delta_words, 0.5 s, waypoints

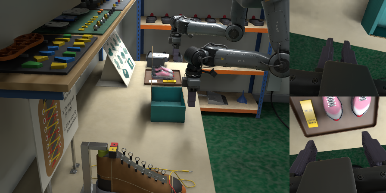R 196 588 1913, 0 100 -1, 3 1 100, 90. L 210 598 1262, 0 100 0, 3 0 100, 19. Base. Camera 739, 1 41 91, 100 -1 0

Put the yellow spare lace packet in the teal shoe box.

R left 17 down 52 near 67 tipaway 1 cw 2 close 40 L right 0 tipaway 0 B500500500
